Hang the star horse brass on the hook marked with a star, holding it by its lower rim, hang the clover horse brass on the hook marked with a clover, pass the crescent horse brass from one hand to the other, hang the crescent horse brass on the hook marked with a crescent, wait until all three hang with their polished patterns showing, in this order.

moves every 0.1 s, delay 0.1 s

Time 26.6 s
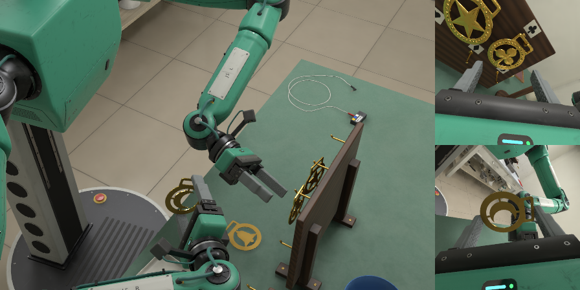C545 R483699417472513595533408522087e404690351 L523715428569520431457435438082e526668542

L439487517489524506500
L438486509489526507500
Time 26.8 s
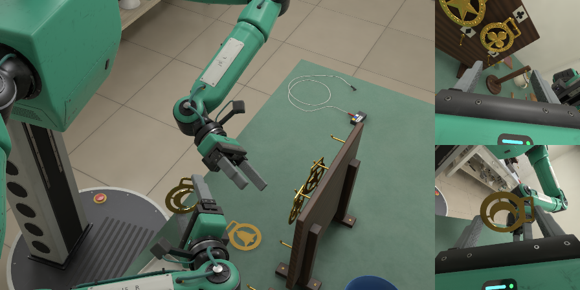C545 R483699417472513595533408522087e404689351 L511712432556517419451429450082e527669548

L439485500488527508512e501512520
L442483490488527507500
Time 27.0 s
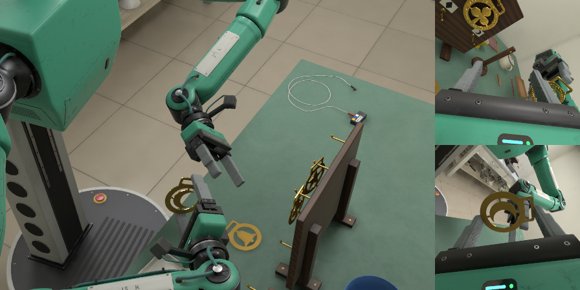C545 R482699417472513595533408522087e404689351 L498709434540513409447422466082e528670555

L448483483489526506508
L460485482491521505500
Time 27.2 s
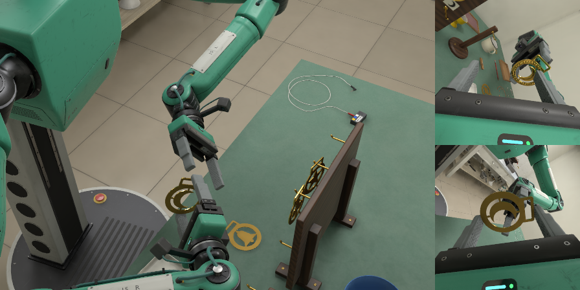C545 R482699417472513595533408522087e404689351 L487706431521507403446417482098e528673557

L473489486494514504500
L486493493496507502500
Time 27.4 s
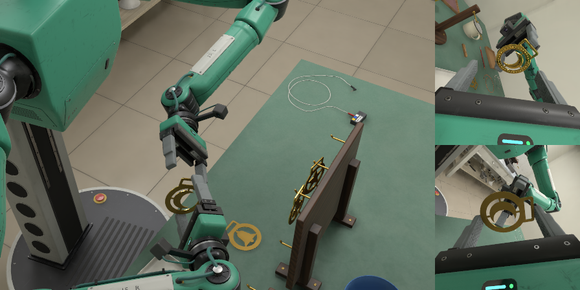C545 R483699417472513595533408522087e404689351 L479703427508502400448415494098e527677556

L495497498498503500500
L499499501
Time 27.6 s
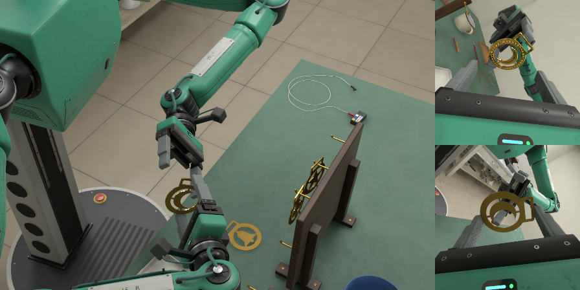C545 R483699417472513595533408522087e404689351 L477702426504500400449414498098e527679555

hold
L500499500500500500496
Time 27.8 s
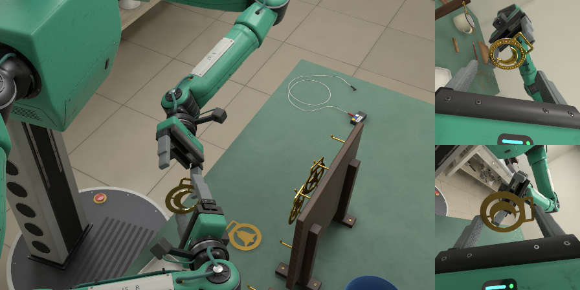C545 R483699417472513595533408522087e404689351 L477702426504500400448414498098e527679555

L502499492500501501500
L505498484499501501500e499501489
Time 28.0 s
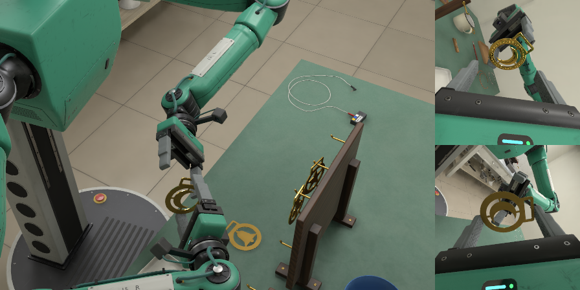C545 R483699417472513595533408522087e404689351 L477702425504500400449414498094e527679555

L505499480e498501484
L504498480e498502485
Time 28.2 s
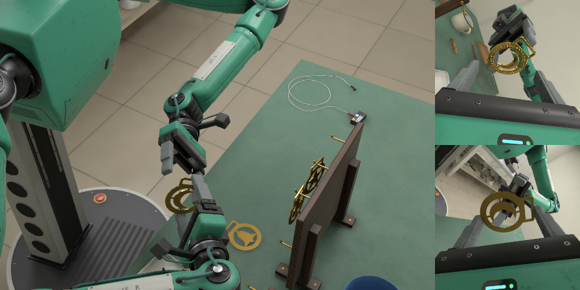C545 R483699417472513595533408522087e404689351 L479702421503499400449414499094e527679553

L502498482e498502486
L500499485e498501486
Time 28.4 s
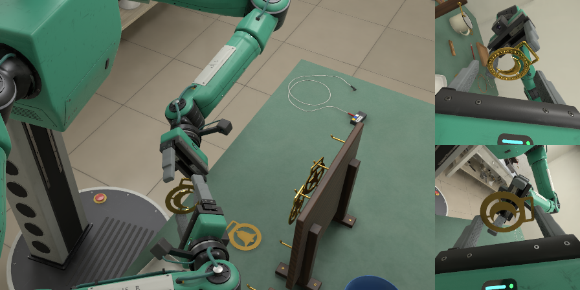C545 R483699417472513595533408522087e404689351 L479701417503499400449414500094e526679549

L500499492e498500490
L500499498e499500496
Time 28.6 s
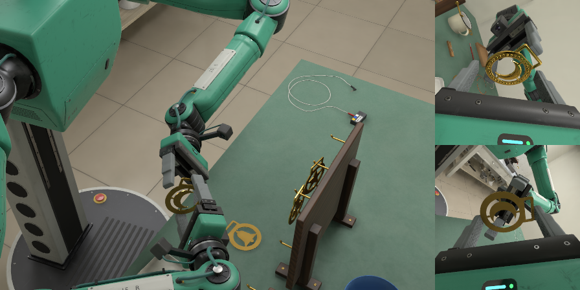C545 R483699417472513595533408522087e404689351 L479702413503499400449414500094e526680546

Le500500500
L499499502
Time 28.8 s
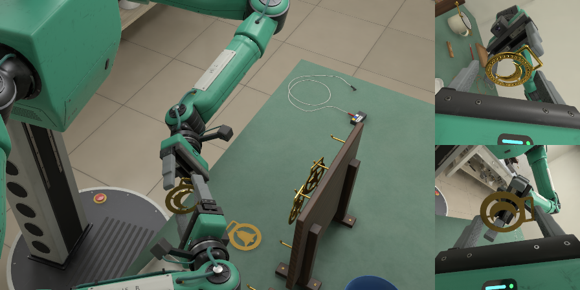C545 R483699417472513595533408522087e404689351 L480702413503499400449414499094e525679546

L499499501499500500469
L499499501
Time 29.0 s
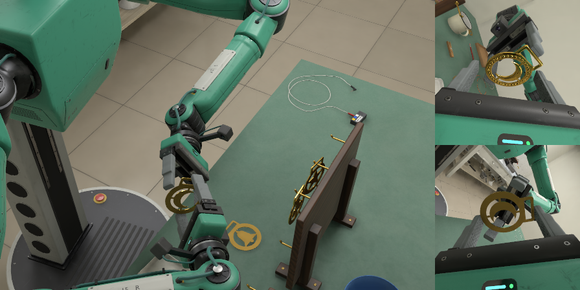C545 R483699417472513595533408522087e404689351 L480702413503499400449414500094e525679546

hold
hold
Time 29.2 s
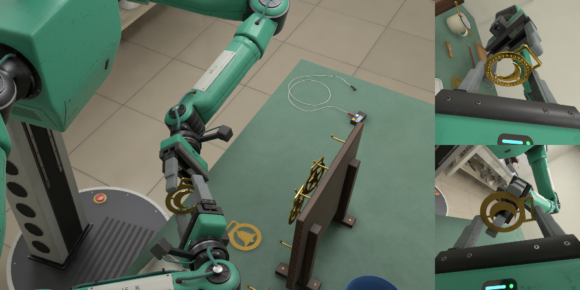C545 R483699417472513595533408522087e404689351 L479701413503498400449414500074e525680545

hold
hold
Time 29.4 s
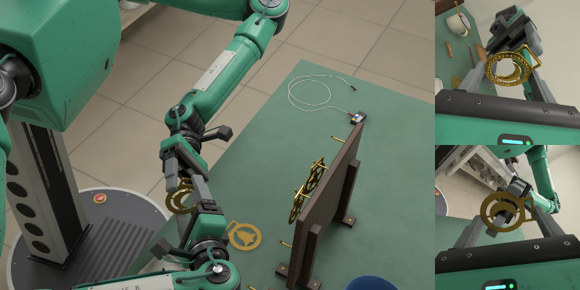C545 R483699417472513595533408522087e404689351 L479701413503498400449414500074e525680546

R499498501501500500513
hold
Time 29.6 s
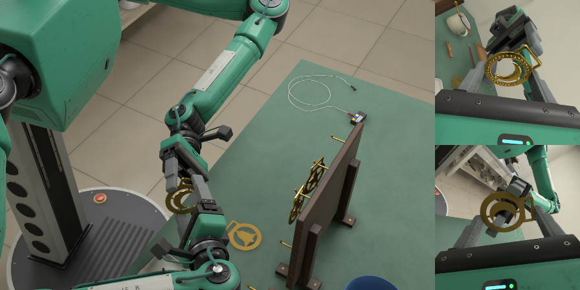C545 R483699417472513595533408522087e404689351 L479701413503498400449414500074e525680546

hold
R499499502
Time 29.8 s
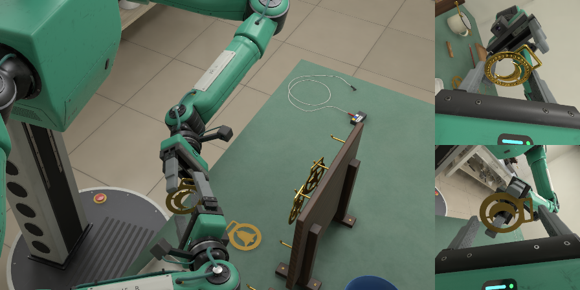C545 R483699417472512595533408522100e404690351 L480702413503498400449414500074e525680546

R501499497
R503497489
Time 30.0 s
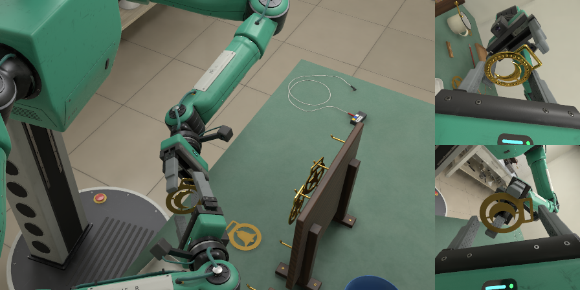C545 R483699417472512595533408521100e404690351 L480702413503498400449414500074e525680546

R503495482 L504503501502498500500
R499494481 L512513502506493500500
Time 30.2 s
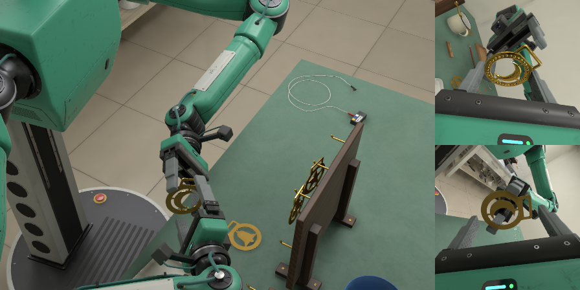C545 R483698413472512595533408521100e405689351 L480702413503499400449414500074e525680546

R486490487 L524524502512486500500
R466483498 L536535503518480499500e499469480
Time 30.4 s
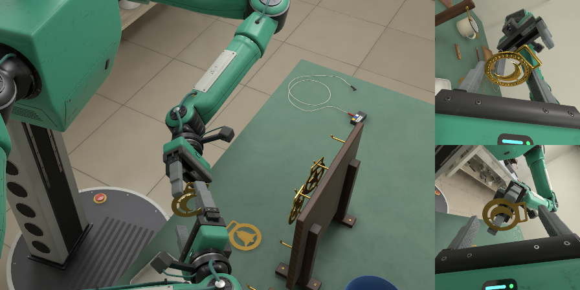C545 R483697409472512595533408521100e404689351 L483706413510504401450414491074e525679545

R451479506499500500500 L544541503523477498500e496464472
R447478509 L549542504525476498500e494467470
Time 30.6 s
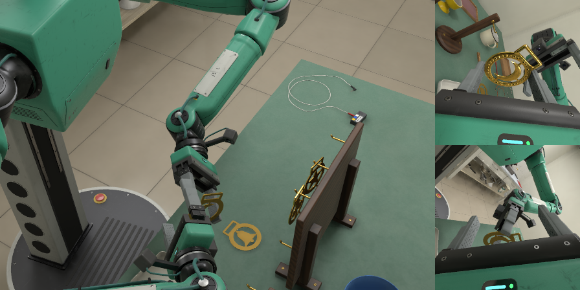C545 R475693409472512595533408521100e398686349 L492714413525518405452417472074e525673541

R454481508e474490498 L551543506525475499500e491474468
R466485507e470483498 L552542509525475501500
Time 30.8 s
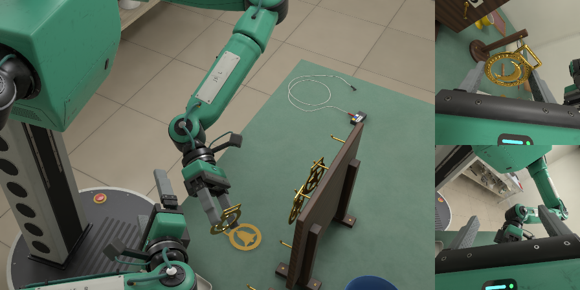C545 R464689411472513595533408522100e388682347 L502723414540534415457425450074e524666535

R480491505 L545537509522478502500
R491495503 L532527509516484502500
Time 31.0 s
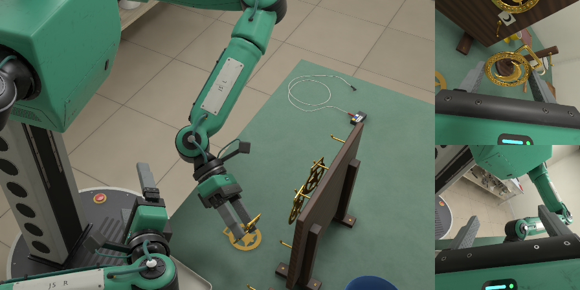C545 R458687412472513595533408522100e381679347 L513732416554548431468435431074e522662529

L518518507510490502500
L508507504
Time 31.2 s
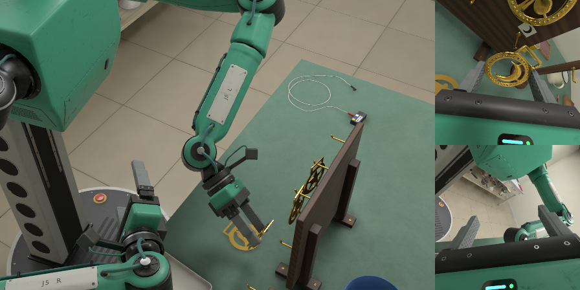C545 R457686412472513595533408522100e378677347 L519738417560555441476442422074e520661524

hold
L499498501500499500500
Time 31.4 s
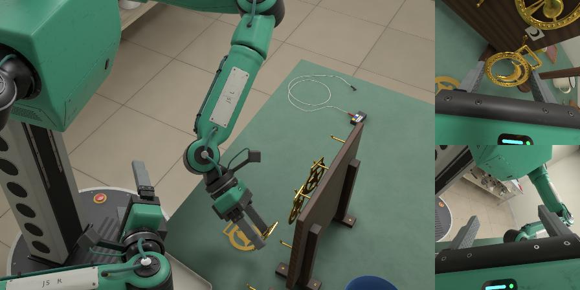C545 R457686412472512595533408522100e378677347 L520739417560557444478444420074e519661523

hold
R499499501 L500499501
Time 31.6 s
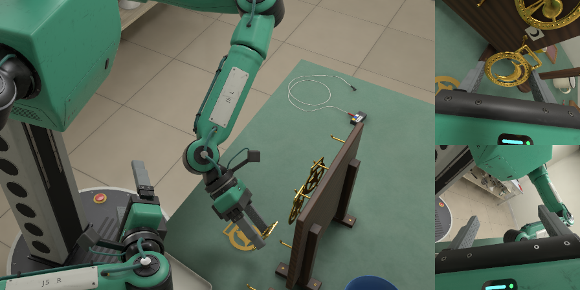C545 R457686412472512595533408522100e378677347 L520739417561557444479444420074e519661523

L503502500
L508507497499500499500
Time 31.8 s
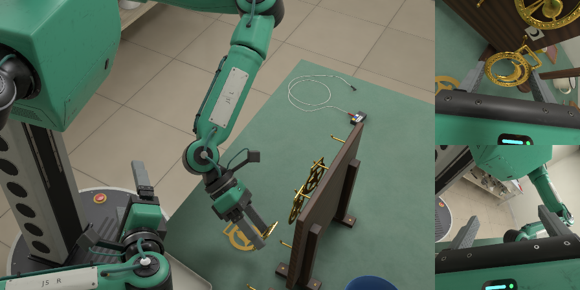C545 R457686412472512595533408522100e378677347 L520739417561557445479444420074e519661523

L511510495499500498500
L511511495498499498500
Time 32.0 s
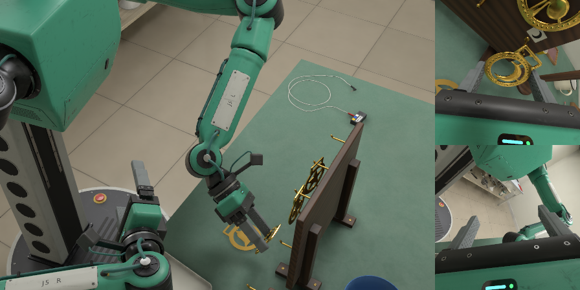C545 R457686412472512595533408522100e378677347 L522741416561556444479444420074e519662522

L508509496
L506507497499500498500
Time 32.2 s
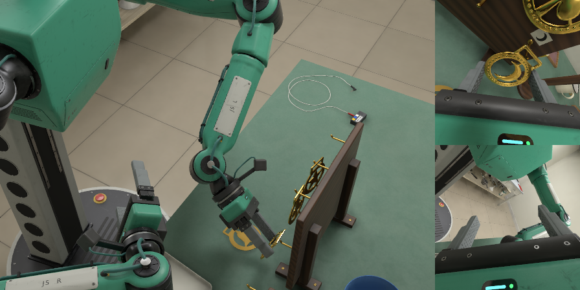C545 R457686412472512595533408522100e378677347 L525744415562555444479443421074e519665522

L505505498498500496500
L505504498496500493500
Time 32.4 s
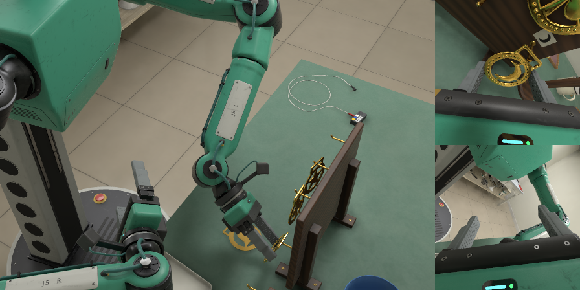C545 R457686412472512595533408522100e378677347 L526745414563553444478443421074e519667521

L507503497493500489500
L509502496490500484500
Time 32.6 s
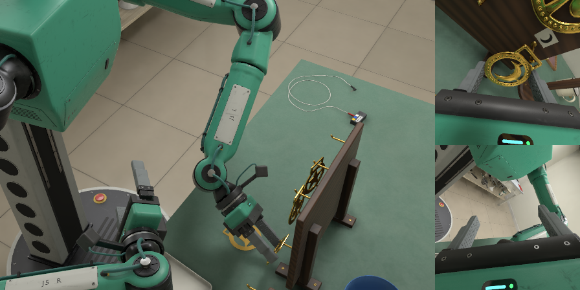C545 R457686412472513595533408522100e378677347 L527746413566548442474442423074e518669520

L508501496489500482500e493523491
L506500497491500484500e493524493
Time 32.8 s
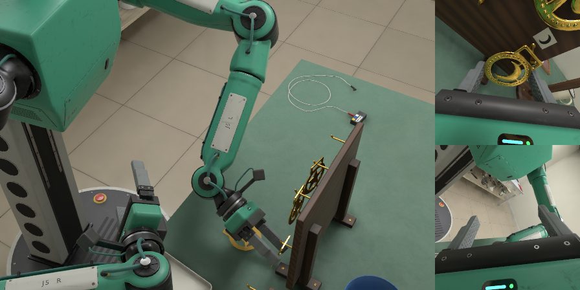C545 R457686412472513595533408522100e378677347 L529746412571534439467439428074e517674519

L503501499494500489500e495521497
hold
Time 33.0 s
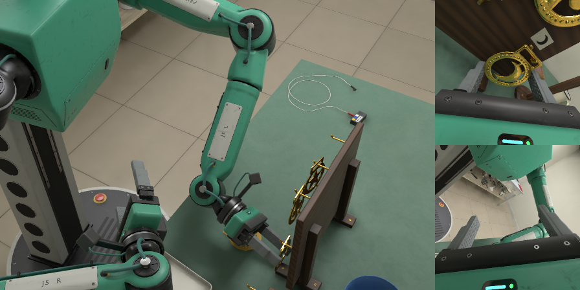C545 R457686412472512595533408522100e378677347 L531746411574522437460439432074e516679518

hold
L499501502
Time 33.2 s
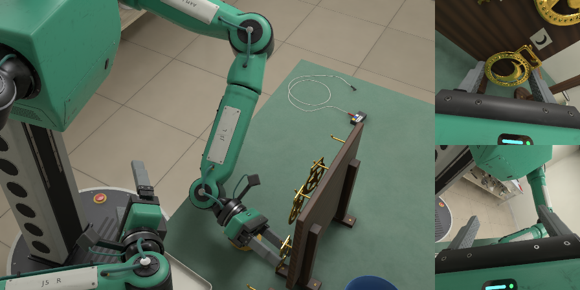C545 R456686412472513595533408522100e378677347 L531746411575519436458439433074e515681518

hold
L499501502500500500510
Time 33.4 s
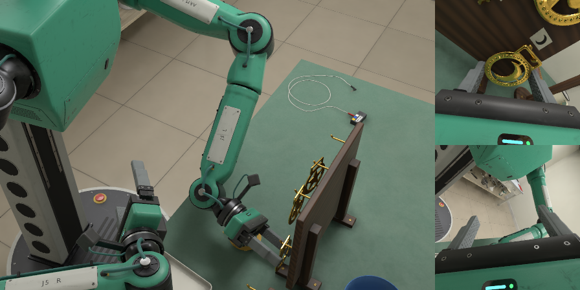C545 R456686412472512595533408522100e378677347 L531746411575519436458439433074e515681518

hold
hold
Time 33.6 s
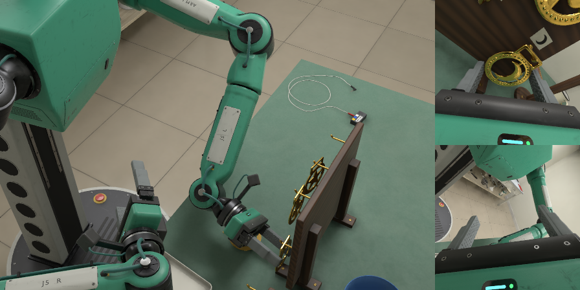C545 R457686412472512595533408522100e378677347 L531747411575519436458439433084e515681518

hold
L497498503
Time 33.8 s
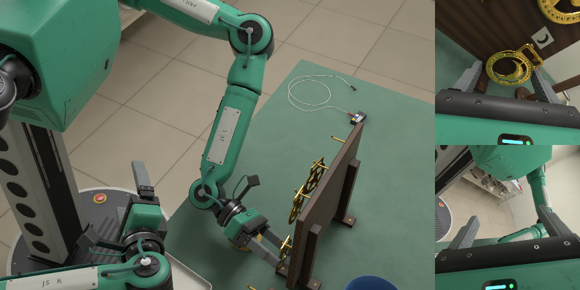C545 R457686412472512595533408522100e378677347 L531747411575519436458439433084e515682518

L492496508
L486495513
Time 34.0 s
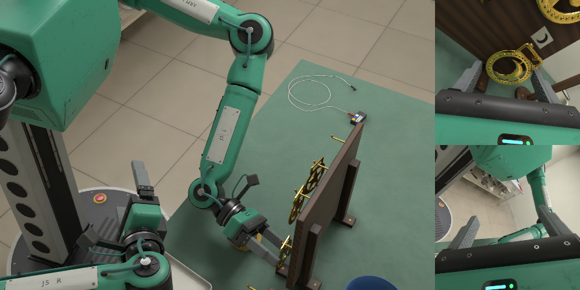C545 R457686412472512595533408522100e378677347 L530747412575519436458439433084e516681518

L482494516
L480488521500500500505
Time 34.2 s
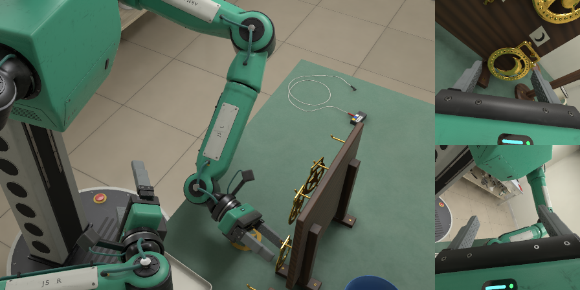C545 R457686412472512595533408522100e378677347 L527746414575520436458439433084e516681519

L479479528500500499500e509484514
L480468535500500498509e511477518
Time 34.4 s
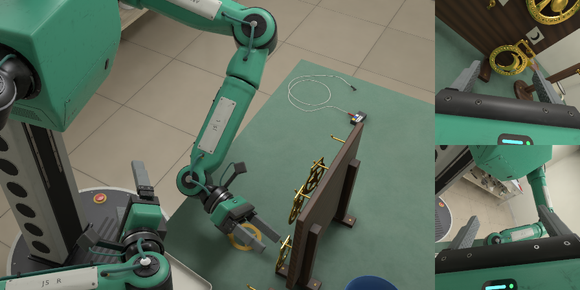C545 R457686412472512595533408522100e378677347 L523743419575520436458439432089e518680522

L484459540499500497500e512472523
L488455540499500497509e512468526
